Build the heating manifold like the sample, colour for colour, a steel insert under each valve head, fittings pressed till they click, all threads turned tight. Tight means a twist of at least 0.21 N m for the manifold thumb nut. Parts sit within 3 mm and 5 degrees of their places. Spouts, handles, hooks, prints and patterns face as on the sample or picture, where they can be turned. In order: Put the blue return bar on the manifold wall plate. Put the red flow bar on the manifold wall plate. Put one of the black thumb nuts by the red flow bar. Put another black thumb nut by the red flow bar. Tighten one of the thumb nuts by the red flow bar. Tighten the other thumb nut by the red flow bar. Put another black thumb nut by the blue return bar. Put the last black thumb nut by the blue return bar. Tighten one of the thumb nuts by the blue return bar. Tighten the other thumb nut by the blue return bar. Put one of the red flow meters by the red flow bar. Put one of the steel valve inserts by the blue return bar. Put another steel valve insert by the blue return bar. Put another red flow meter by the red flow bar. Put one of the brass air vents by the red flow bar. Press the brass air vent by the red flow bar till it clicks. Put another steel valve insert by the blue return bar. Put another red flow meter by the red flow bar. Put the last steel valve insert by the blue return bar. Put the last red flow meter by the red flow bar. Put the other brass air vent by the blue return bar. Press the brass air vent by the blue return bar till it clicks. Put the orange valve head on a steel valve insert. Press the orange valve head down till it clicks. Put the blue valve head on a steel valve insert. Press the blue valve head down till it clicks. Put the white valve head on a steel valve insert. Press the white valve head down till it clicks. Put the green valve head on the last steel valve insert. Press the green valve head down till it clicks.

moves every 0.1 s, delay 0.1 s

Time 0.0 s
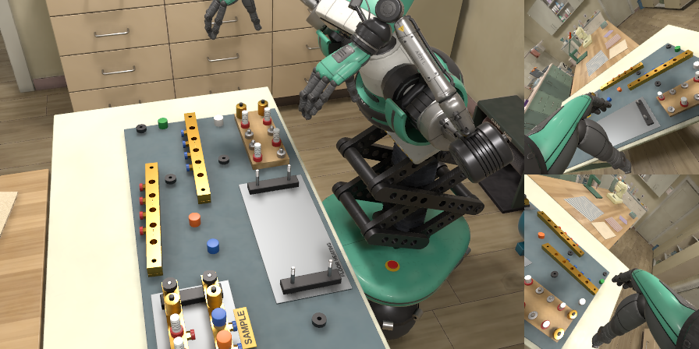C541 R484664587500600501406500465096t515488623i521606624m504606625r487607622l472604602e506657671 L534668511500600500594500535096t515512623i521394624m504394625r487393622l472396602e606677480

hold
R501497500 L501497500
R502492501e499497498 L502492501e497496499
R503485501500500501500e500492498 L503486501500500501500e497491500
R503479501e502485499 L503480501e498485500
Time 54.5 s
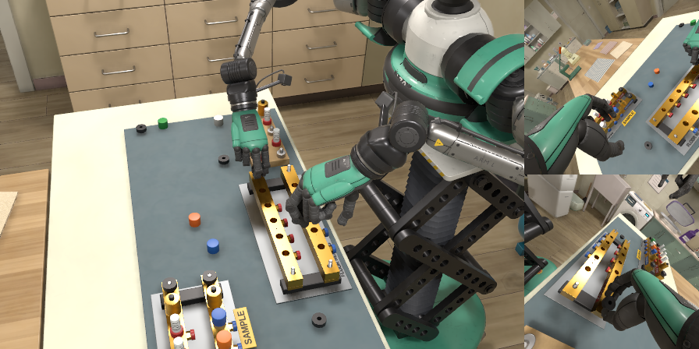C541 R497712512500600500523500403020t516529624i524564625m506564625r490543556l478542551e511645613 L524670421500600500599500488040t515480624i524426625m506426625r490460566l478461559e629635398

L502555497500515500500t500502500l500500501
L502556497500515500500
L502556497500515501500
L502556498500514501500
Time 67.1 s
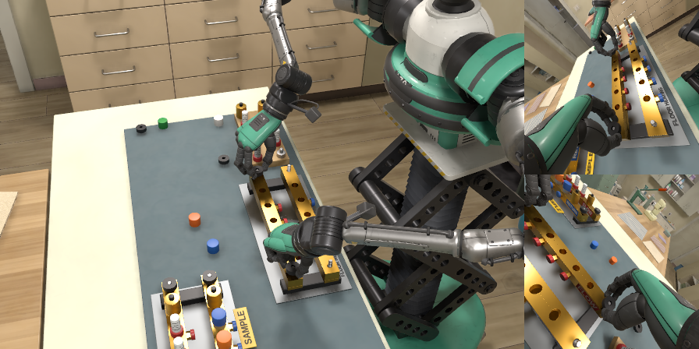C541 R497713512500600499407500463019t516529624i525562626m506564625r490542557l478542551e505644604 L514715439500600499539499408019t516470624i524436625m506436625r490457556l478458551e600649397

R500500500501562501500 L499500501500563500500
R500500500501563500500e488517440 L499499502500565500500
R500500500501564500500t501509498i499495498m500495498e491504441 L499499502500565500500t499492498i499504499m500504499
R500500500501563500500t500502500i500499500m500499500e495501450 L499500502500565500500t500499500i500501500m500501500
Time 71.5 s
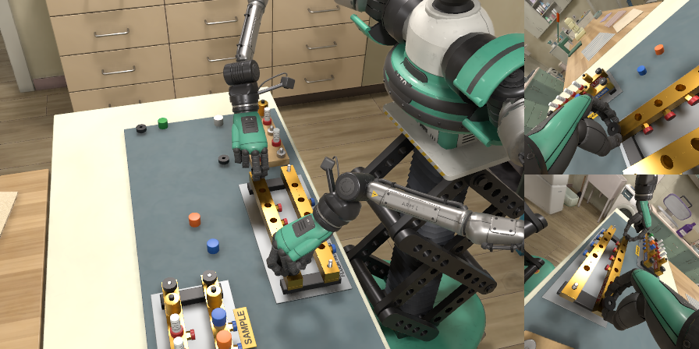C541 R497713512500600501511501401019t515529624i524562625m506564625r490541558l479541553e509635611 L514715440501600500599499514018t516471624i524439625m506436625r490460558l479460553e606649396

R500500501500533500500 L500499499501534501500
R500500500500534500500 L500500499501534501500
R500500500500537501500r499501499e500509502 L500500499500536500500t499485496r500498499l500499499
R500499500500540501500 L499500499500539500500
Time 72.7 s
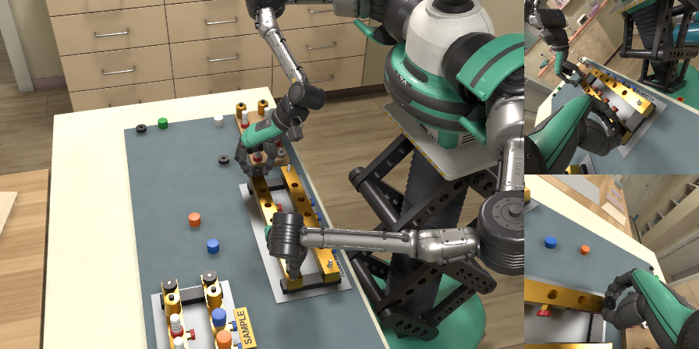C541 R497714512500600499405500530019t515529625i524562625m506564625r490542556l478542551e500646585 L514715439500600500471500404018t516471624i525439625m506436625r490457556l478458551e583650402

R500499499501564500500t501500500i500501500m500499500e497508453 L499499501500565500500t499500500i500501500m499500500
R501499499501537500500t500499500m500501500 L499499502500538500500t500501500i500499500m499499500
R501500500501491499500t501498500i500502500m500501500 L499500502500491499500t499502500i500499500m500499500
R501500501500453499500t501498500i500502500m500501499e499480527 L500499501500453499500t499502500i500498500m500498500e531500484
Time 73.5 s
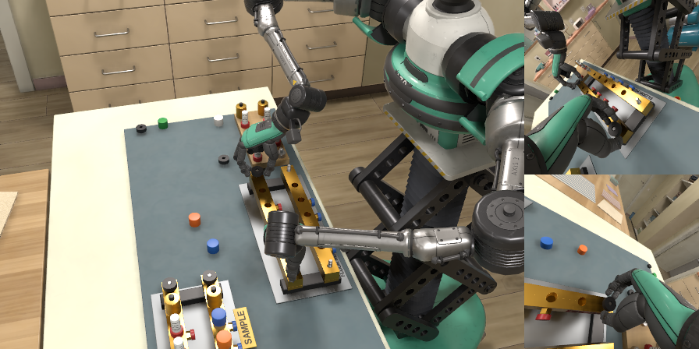C541 R497714511500600500400500491034t516521625i524570625m506571626r490542559l478541553e501637592 L514715439500600499511499401033t516478625i524430625m506429625r490458558l478459553e592649399

R501500502500443499500r500499505l500499504 L500499500501443500500i500498500l500501504
R501499501500447499500r500499504l500500503e519487542 L500499500501447500500r499500504l500500503
R500500501500452499500t500501500r500501503l500500502 L501500500500452500500r500500502l500500502
R500500501499456499500r500500502e512484519 L500500501500456501500r500500502
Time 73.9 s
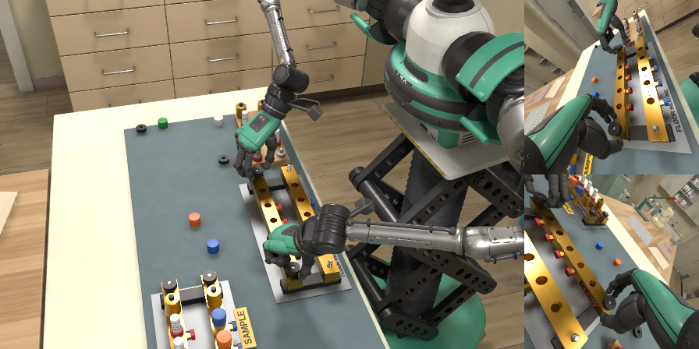C541 R497714512500600501433501426036t515521625i524572625m506572626r490540564l478540557e508632609 L514715439501600499576499435036t515479625i524428625m506428625r490459564l478460557e607646396

R500500501499459498500r500500502 L500500501500459501500
R499499500499464499500l501500501 L500499501500464500500r500500502l501500501
R499499499499470499500 L500500500500470500500
R498499500500474499500e498485491 L499500499500473500500l500500501
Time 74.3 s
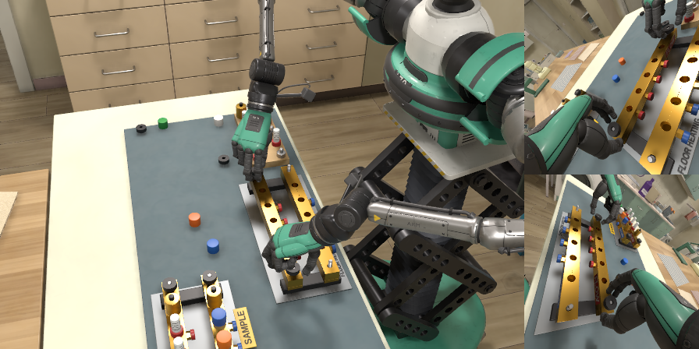C541 R498714512500600501477501403035t515521625i524572625m506572626r490540566l479540559e509624609 L514715440501600500598499479036t515479625i524428625m506428625r490459566l479460559e610646396

R498499500500475499500l500499501e498503498 L499500500500474500500
R500500500500474499500e499522506 L499499500500473500500
R501500500499469499500l500500501e498538506 L500499500500468500500
R500499501499462499500e497541502 L500499500500462500500
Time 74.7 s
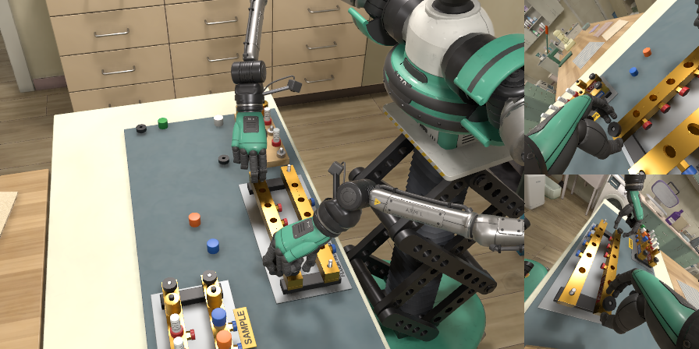C541 R497713512500600501514501401035t515521625i524572625m506572626r490540566l479539560e509630609 L514714439500600500598500518036t515479625i524428625m506428625r490459566l478461559e607648396

R500500501499457499500 L500501501500457500500
R499500500499450500500 L499500500500450499500e457516509
R499500499499442500500t500503500i500498500m500497500 L500500500500442499500t500497499i500501500m500502500
R499500499500437499500t500506500i500495500m500494500 L500500500500437499500t500494499i500504500m500505500
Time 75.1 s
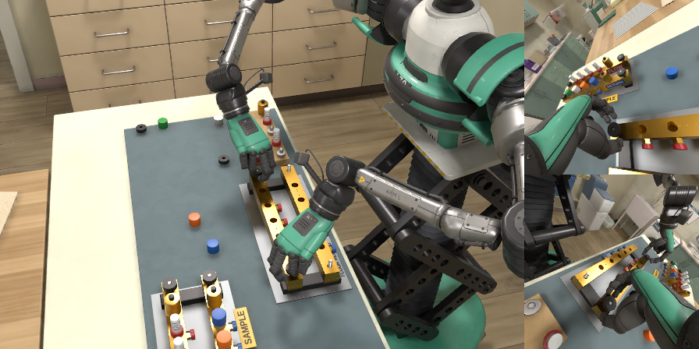C541 R497713512499600500573500431035t515522625i524571625m506572626r490540566l479539560e504640601 L513714439499600501565500576035t515478625i524428625m506428625r490459566l478461559e592654399

R499500499500439499500 L500501501500438498500t500495500e448523525
R499499500500458500500t500505500i500495500m500494500 L500500501499458498500i500504500m500505500
R500499500t500505500i500495500m500494500 L501499500499481498500t500497500i500504500m500505500
R501499501501496501500t500505500i500495500m500494500 Lt500496500i500504500m500505500
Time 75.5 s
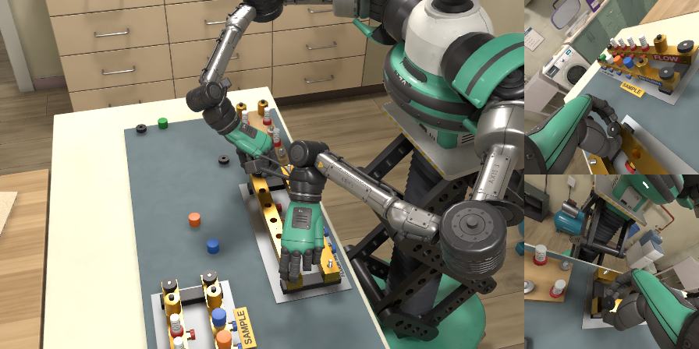C541 R496713512500600499599499484023t515528625i524566626m506565626r490540566l479539560e500643586 L513714439500600500511500599025t515474624i524433625m506434625r490459566l478461559e578661407

Rt500502499i499499500m500498499 Lt499500500i500504500m500505500
Rt501509497i499497499m500497498r500500499l500500499 Li500504500m500500499
Rt501515495i499495498m500494497r500500497l500500497 Li500504500m500500499
Rt502517495i499493498m500492497l501500497 Li500504501
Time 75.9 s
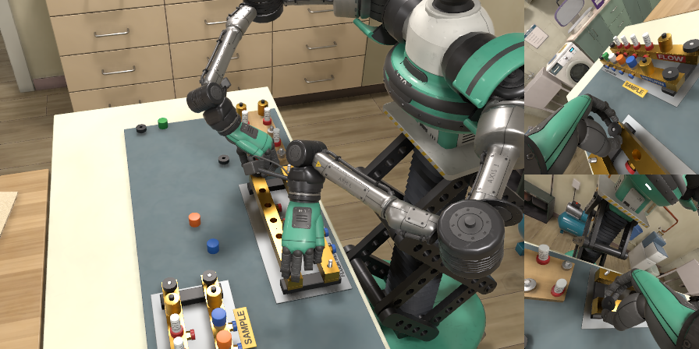C541 R496713512500600500599500484021t515528624i524565626m506564626r490540565l479539559e500642586 L513714439500600500511500599022t515474625i524437625m506436625r490459566l478461559e578661407

Ri499492498r500500497 L501501501t500498500i499500500
Rt501511498i499495499m500494498r500500497l501501498 Lt500493499i499502499m500502500r500500499
Rt501513497m500493498l501500498 Lt501489498i499504498m500504499r500500497l501500498
Rt501511497m500494498r500500497l500500498 Lt501487496i499506498m499506498
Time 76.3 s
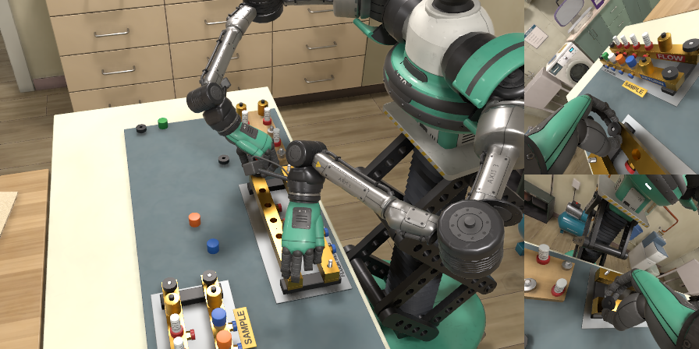C541 R496713512500600500599500484020t515529625i524564626m506564626r490540561l479540556e500642586 L513714439500600500511500599020t515472625i524437625m507436625r490459565l478461559e578661407

R500500501r500500497l500500498 Lt501486496i499507498m499507497r500500497l501499497
Rt501513496i499494498m500493497l500500498 Lr500500497
R500500501500511500500t501515496i499493498m500492497r500501497l500501498 L501500500500511501500t500486496i499508497m500507497l500500498
R500500501500534500500t501516496l500501498e506497529 L501500500500535501500r500500497l500500498
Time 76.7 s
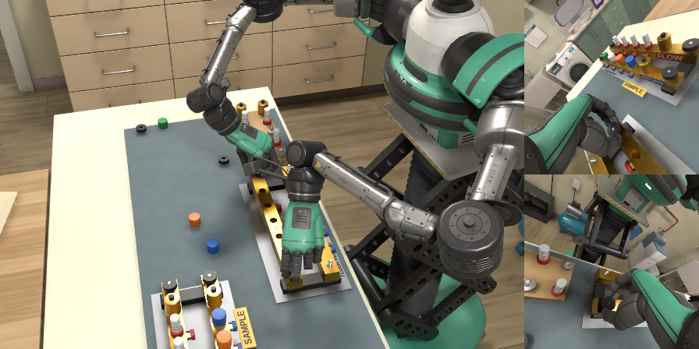C541 R496713512500600500599500483020t515529624i524564625m506564626r490540559l479540553e500642586 L513715440500600500512500599019t516471624i524438625m506436625r490459562l479460556e578661407

R500500501500554501500 L501500501500555501500
R500500501500563501500r499501499l500501499e517491552 L501500501500563500500m500506498r500500497l500499498e553475477
R500500501500561501500t503515495m499491496l500501499 L501499500500561500500
R500500500500553501500e516485534 L501499500500554501500i498507498r500499497l500499498
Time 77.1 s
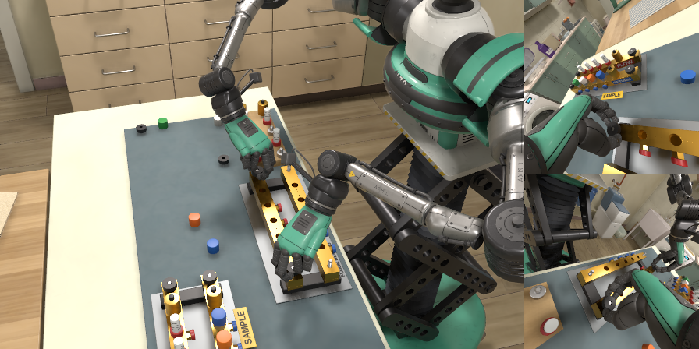C541 R496713512500600501563501423019t514530624i524564625m506564626r490541557l478541552e504641601 L514715440501600500575499567019t516471624i524438625m506436624r490459559l479459554e592654400

R500500500500547501500t504515495r500502499e512482522 L500500500500547501500
R500500500500542501500 L500500500500542501500
R500500500499537501500e506478508 L500500499501537501500m500507498r499499499l500499499
R500500500499534501500 L500500499501534501500
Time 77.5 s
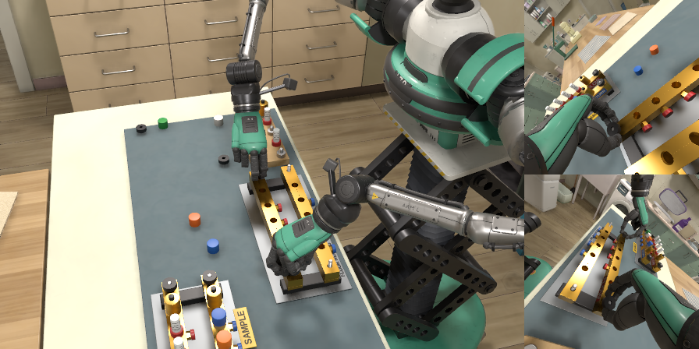C541 R497713512500600501500501400019t516530624i524564625m506564625r490543556l478542551e510632611 L514715440501600500600499503019t516471624i523438625m506436625r490458557l478458552e608647396

R500500500500532500500 L500500499501533501500
R500500500500534500500 L500500499500534501500
R500500500500537500500t501513497m500493498 L500500499500536500500e496495499
R500499500499539501500t501515496i498492498m500492497 L499500499500539500500
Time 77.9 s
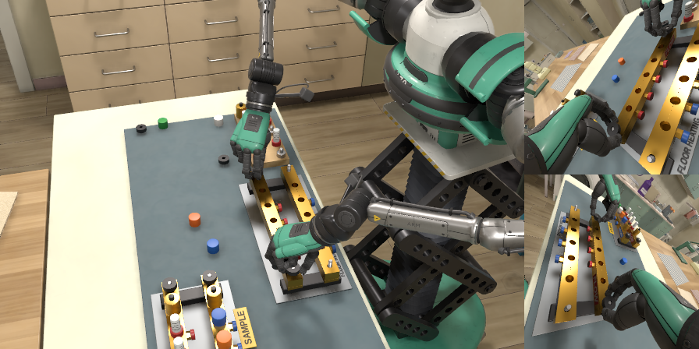C541 R497713512501600500455501411019t516530624i524564625m505564625r490543556l478542551e510633613 L514715440501600499591499457019t516471624i523438625m506436625r490458556l478458551e610645396

R500499499500541501500e491512487 L499500499501542500500
R500499499500545501500 L499500500501546501500
R500499499500549501500 L499500500501550501500
R500499499500555501500e480513453 L499500500501555501500t498486496r500499499
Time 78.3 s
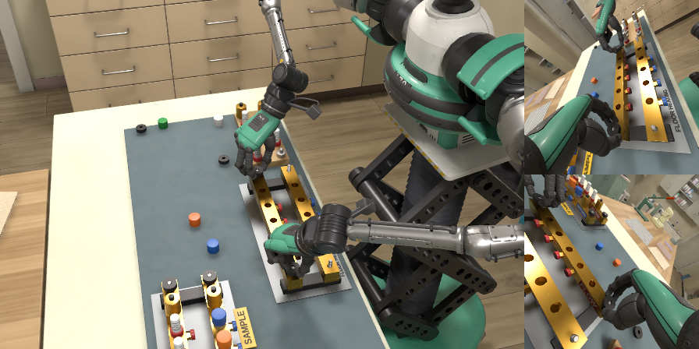C541 R497714512500600500412500452019t515530624i524565626m505564625r490543556l478542551e506639605 L514715440500600499549499413019t516471624i523438625m506437625r490458556l478458551e601647396

R499499499500560500500 L499500500501560500500
R499499499501563500500e485518440 L499500501500564500500e445507516
R500500499501564500500t502514496i499493498m500493497e489514441 L499500501500565500500t498487496i499506498m500506497
R500500499501564500500t501506498i500497499m500497499e494507445 L498500501500565500500t499494499i500503499m500502499
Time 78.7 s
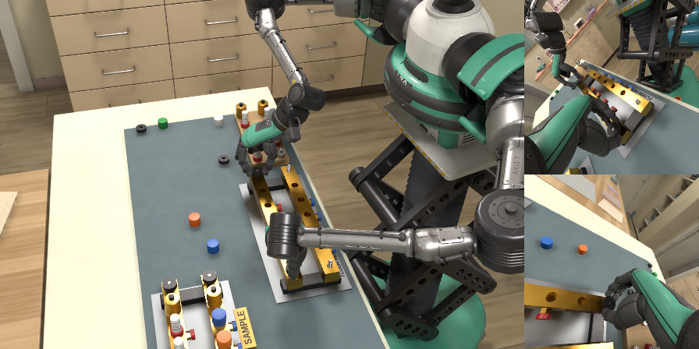C541 R497714512500600499406501534019t514530624i523564626m505564625r490543556l478542551e500645583 L514715439500600500467500406019t516472624i523438625m506437625r490457556l478458551e582650402

R500499499501562500500t501500500i500501500m500501500e498509456 L498500502500563500500t501500500i500499500m500499500
R500499500501528500500t501499500m500501500 L498499502500530500500t500501500
R500500500501482500500t501499500i500502500m500501500 L499500502500482499500t499501500i499498500m500498500
R501500500500449499500t501498500i500502500m500502500e499478529 L500499500499448499500t498502500i500498500m500497500e536499481
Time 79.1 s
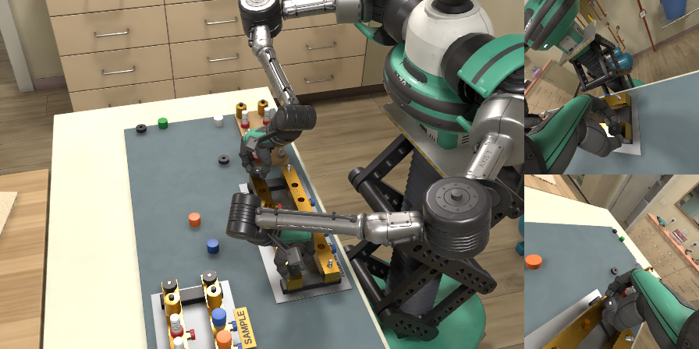C541 R496714512500600500431500573023t514528625i524565626m505566626r490543556l478542551e499647573 L514715439500600500427500431022t517473624i524436625m506436625r490457556l478458551e571650407

R502500501500438499500t501497500i500504500m500504500 L501499500500437499500t499504500i500497500m500496500
R501500501500436499500t500493500i500506500m500506500r500498504l501498502e507476551 L501499500500436500500t499506500i500493500m500494501r500502504l500502503
R501500501500436499500t500494500r500499504l501497503 L500499500500436500500t499503500i500494500m500495500r500501504l501503505
R501500501500440499500t500497500m501503500r500498507l500499504e517483555 L500499500500439500500r500502507l500502503e551488488
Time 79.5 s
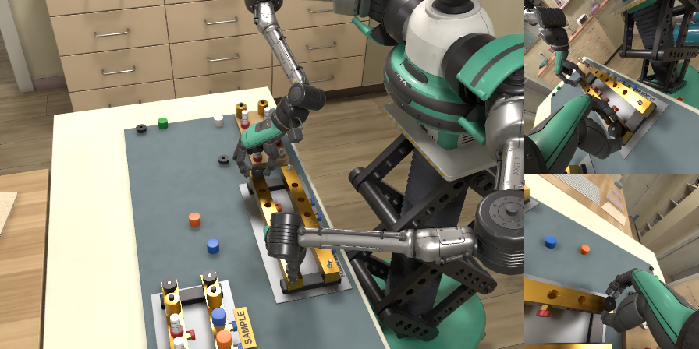C541 R497714511500600500401500486035t515522625i524571626m505571626r490541559l479540553e501637593 L514715439501600499515499401034t515479624i524429625m507429625r490459559l478460554e593649398

R501500502500444499500l500499503 L500499500500444500500l501502503
R501499501500449500500r500500504e518486539 L501499500500448501500r500500504l501501503
R500500501499454499500r500500502l500500502 L501500500500453501500r500500502
R499500500499458499500r500500502 L500500500500458500500r500500502
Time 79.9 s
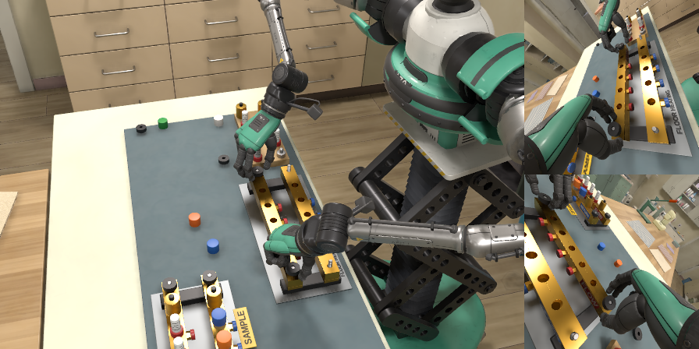C541 R498714512500600501435501424036t515521625i524572626m506572626r490541564l478539556e508631609 L514715439501600499577499437035t515478624i524428625m507428625r490459564l479461558e607645396

R499500500500460499500l501500502e505478504 L499499500500461500500r500500502l500500502
R499500500500466499500r500500502l501500502 L500500501500466500500
R499499500499472499500 L500499501500471501500r500500501e503506501
R499499500499476499500l500500502e498485489 L500500500500474500500
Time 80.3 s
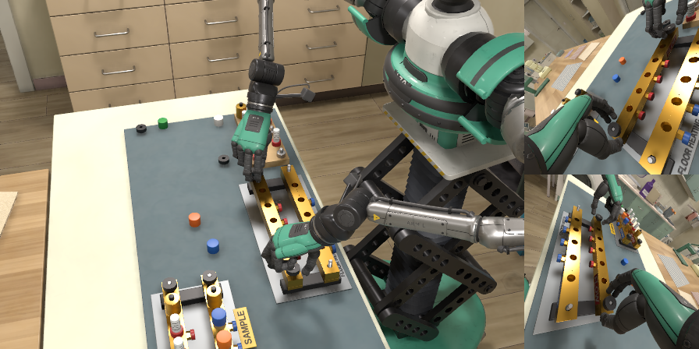C541 R497714512500600501477501403036t515521625i524572626m506572626r490541566l479539558e509622608 L514715440500600500598500479035t515478624i524428625m507428625r490459566l479461559e610645396

R499499500500476500500e499502500 L500500499500475500500
R500499500500475499500e499523507 L499499499500475500500
R501502501500469499500e498541508 L500501500500469500500
R499499500500462499500e497546504 L499499501500462500500
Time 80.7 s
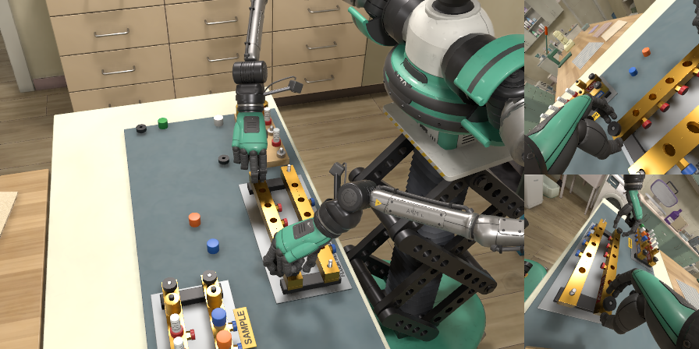C541 R497714512500600501513501401036t515521625i524572626m506572626r490541566l479539560e508629609 L514715439501600500599499516035t515478624i524428625m507428625r490459566l478461560e608649396

R499498501499456499500 L499498501500456500500
R501501501499449499500 L500502501500449499500
R499499499499441499500t500503500i500497500m500497500 L500501500500441499500t500497500i500502500m500501500
R499500499500437499500t500506500i500494500m500494500e481509448 L500500500500437499500t500495500i500505500m500504500
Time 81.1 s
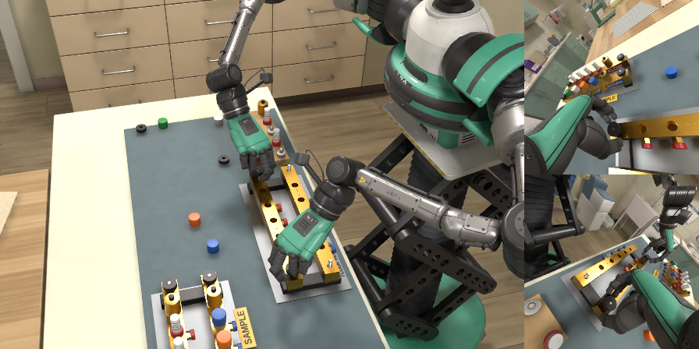C541 R497713512500600500565500424036t515521625i524572626m506572626r490541566l479539560e506639605 L514715440500600501573500568035t515478624i524428625m507428625r490459566l479461560e598653398

R499499499500439499500 L500500500499438498500t500495500
R499499499500458500500t500505500i500494500m500494500 L500500500499458498500t500495500i500505500m500504500
Rt500505500i500494500m500494500 L501500501499481499500t500501500i500505500m500504500
Rt500499500i500494500m500494500 Lt500501500i500505500m500504500e496498501
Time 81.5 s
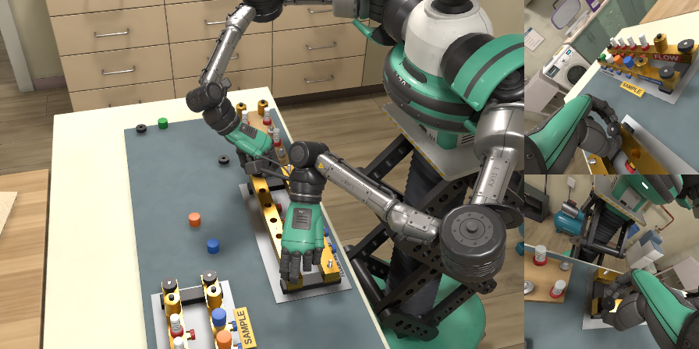C541 R496714512501600500599499484023t515527625i524565626m506565626r490541566l479539560e500643586 L513715439500600500511500599024t515474625i524435625m506433625r490459566l479461560e579663407

Rt500502499i500498499m500498499 L501499501500500499500i500505500m500504501
Rt501509497i499496498m500496497r500500498l500500499 L500500500i499500500m500504500
R499500501t502517496i499494498m500495497r500500497l501500497 Lt500498500i500501500m500501500
R499499501500511500500t502517495i499493498m500493497e502496510 L500500501500511500500t501492499i499504499m500502499r500500499l500499499
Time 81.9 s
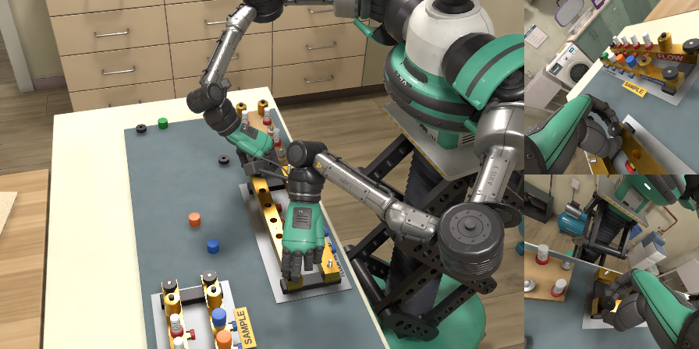C541 R496714512500600500599500484020t515528624i524564625m506563625r490541565l479539559e500643586 L513715439500600500511500599023t515475625i523436626m507436626r490459566l479461560e578662407

R500499501500533501500i499492498r500500497l501501497 L501500501500535501500t501487497i499507498m500504498r500500497l501500497
R500500501500553501500t502515496i498491497m499492497r500500497l501500497e512494545 L501500501500555501500t501490497i499505498l501499497
R501500501500563501500 L501500501500563500500t501490497i499505498m500505498r500500497
R501499501500561501500r500500497l500500498 L501500500500560500500t500488497i499506498r500500497l501499497
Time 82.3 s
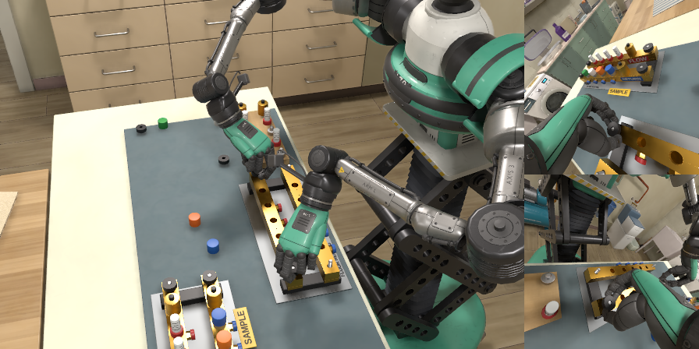C541 R496714512500600500579500439019t514529624i524564625m506564625r490541562l479540555e502641595 L514715440500600500559500581020t516472624i523437625m507436625r490459563l479461557e587658402

R500499500500552501500e516485534 L500499500500552501500t500487497i499508498m499506498
R500500501500545501500r500501497l500500498e512478522 L500499500501545501500t500486496m499507497r500500497l500500498
R500500501500542501500 L500499500501541501500r500500497l500500498
R500500501499539501500t503515496r500501497l500501498e508488512 L500500499501539501500t500486496l500500498e520485497
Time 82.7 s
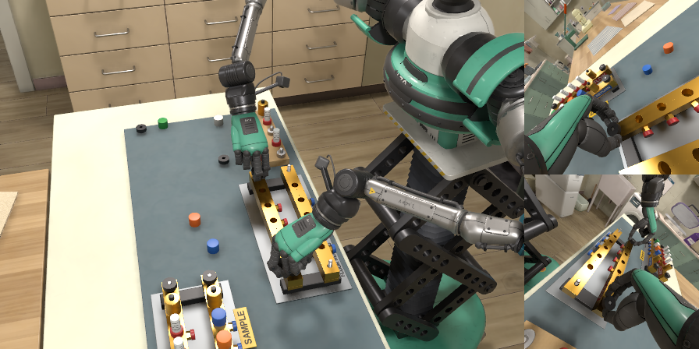C541 R496714512500600501513501401019t514530624i524564625m506564625r490541558l479539553e509633610 L514715440501600500599499516019t516472624i524438625m506437625r490459560l479460554e607649396

R501500500499536500500e507503512 L500500499501536500500r500499497l500499498
R500500501499535500500e507514512 L500499499500535500500
R500500500500536501500r499501499l500501499 L500500499500536500500
R500499500500539501500 L500500499501539500500m500506498r500499499l500499499
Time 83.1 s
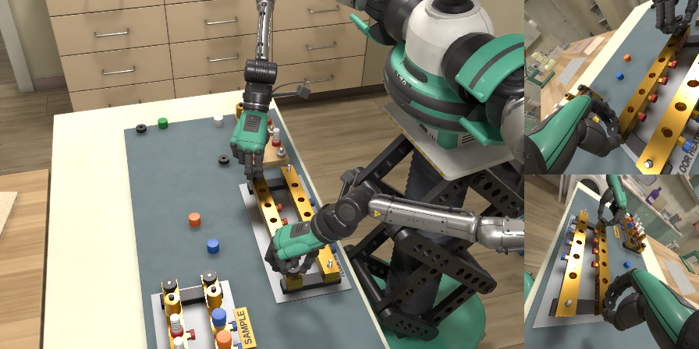C541 R497714512501600500471500404019t515530624i524564625m506564625r490542557l478541551e511635614 L514715440501600499596499473019t516472624i524438625m506437625r490459557l478459552e610646396

R500499500500541501500 L499500499501540500500
R500499499500543501500 L499499499501543501500
R500499499500546501500e485512473 L499499500501546501500t499486496r499499499
R500499499500549501500 L499499500501549500500
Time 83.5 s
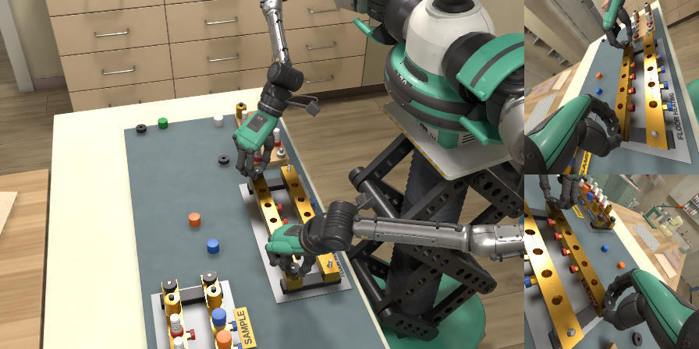C541 R497714512501600500419500442019t515529624i524564625m506563625r490542556l478541551e508642609 L514715440500600499560499420019t516472624i524438625m506437625r490458556l478458551e604647396

R500499499500554501500e480514452 L499499500500555500500
R500499499500560501500 L499499501500561500500e449509512
R500499499501563501500 L498499501501564500500
R500499499501563500500t502512497i499493498m500494498r500501500e489508440 L498499501501565500500t499489497i499506498m500505498e444504521
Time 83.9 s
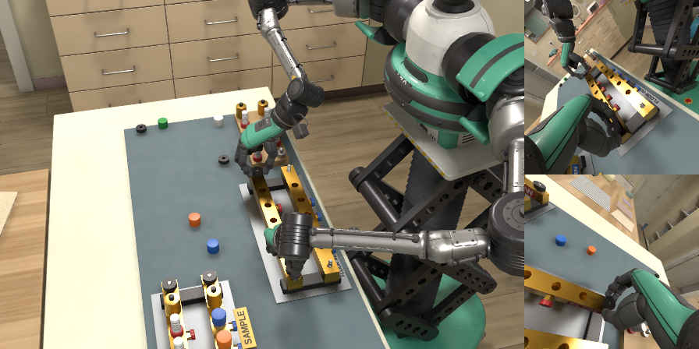C541 R497714512500600499402500518019t514529624i523564625m506563625r490542556l478541551e501649589 L514715439499600499484499401019t516472624i524438625m506437625r490457556l478458551e586650400

R500499499501563500500t501505499i500498499m500498499e493501445 L499500502500565500500t499496499i500502499m500502499
R500499499501558500500t501500500i500501500m500501500r500499500e496498456 L499499502500560500500t500501500i500499500m500499500
R500499499501520500500t501499500i500502500r500499500e498492482 L499499502500520499500i500499500
R500500500500474499500t501498500i500502500m500501500 L499499502500473498500t499501500i500498500m500498500
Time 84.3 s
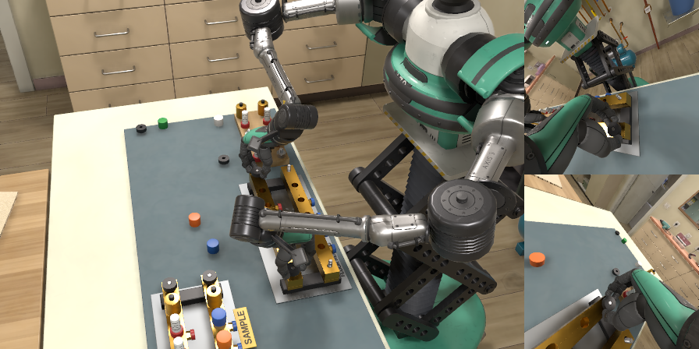C541 R496714512500600500434500575023t514528624i524565625m506565626r490542556l478541551e499649573 L514715439499600501425500434023t516474624i524436626m506436625r490457556l478458551e571651407

R501499500500444499500t501498500i500502500m500502500e499474533 L501499500499444499500t499502500i500498500m500497500
R502500501500437499500t501496500i500505500m500506500r500500501l500500501 L501499500500437499500t500505500i499494500m500494500r500500501l500500501
R502500501500437500500t500495499i500505500m500507499r500500503l500499503e508476551 L500499500500435500500t500505500i499492500m500494500r500500503l501502503e555493479
R501500501500437499500t500496500i500504500m500505500r500499504 L500499500501435499500t500503500i500494500r500501503l501502505
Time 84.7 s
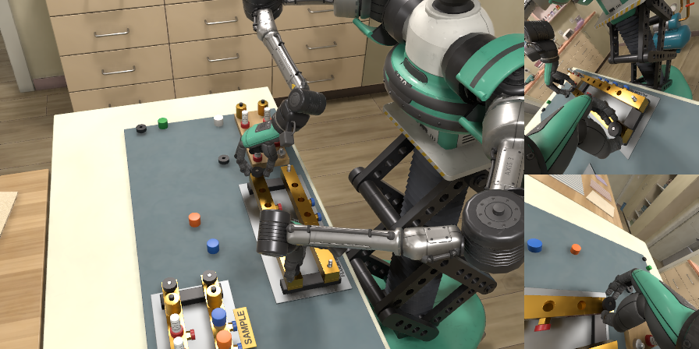C541 R497714512500600500400500504032t515523624i524570625m506570626r490542557l478541552e500640589 L514716439500600499497499400032t515478624i523430626m506431625r490458557l478459552e589650399

R501500501500441499500r500499507l501498505e518484554 L500498500501440500500i500498500r500502506l500501503
R501500502500445499500l501499504 L501499501501445500500r500501504l500500502
R500499501499450499500r500499505e518485536 L500499501500449500500r500500504l500500502
R500500501499455499500r500500502l500500503 L500501501500454500500m500499500r500500502
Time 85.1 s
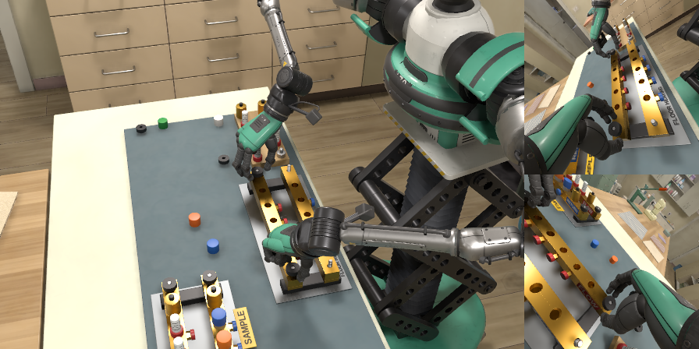C541 R498714512500600501426501432036t514521625i524572625m506572626r490541564l479539557e507633608 L514715439501600499569499427035t515479624i524428626m506429625r490459563l478460556e605646396

R499500500499459499500r500500502l500500502 L500500500500458500500r500500502
R499500500500462499500r500500501 L500499500500462500500r500500502l500500502
R499499500500467499500l501500501e499475493 L500499500500466501500r500500502
R499499500499472499500 L499500500500471501500
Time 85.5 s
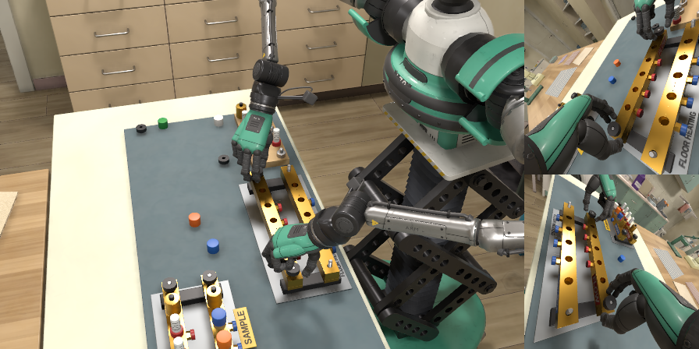C541 R497714512500600501466501406036t514521625i524572625m506572626r490540566l478539559e510629611 L514715440501600500595499467036t515479624i523428626m506428625r490459565l478460558e610645396

R499499500499474499500e498489491 L500500500500474500500r500501501l501500501
R499500500500475500500e499511501 L500500500500474500500
R500500500500473500500e499529507 L499499500500472500500
R500500501500466499500e498540506 L499500500500466500500l500501501
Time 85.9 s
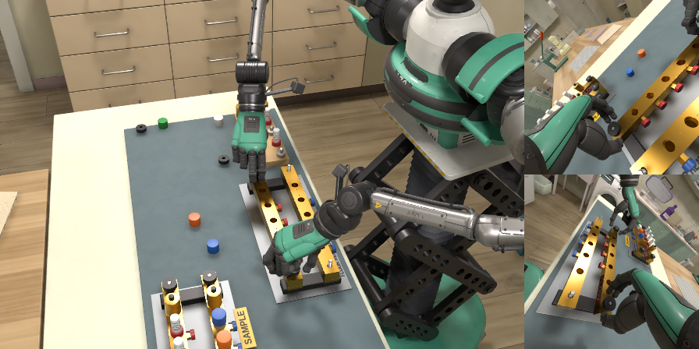C541 R497714512499600501505501400036t514521625i524572625m506572626r490540566l479539559e509628609 L514715439500600500600500509036t515479624i523428626m506428625r490460566l479460559e608647396

R500499501500460499500e495540496 L499499501500461500500
R500500501499455499500 L500500500500455499500
R499499500499448499500 L500500500500447499500
R499500499499441499500t501505500i500496500m500495500 L500501500500440499500t500496500i500504500m500503500l501500500
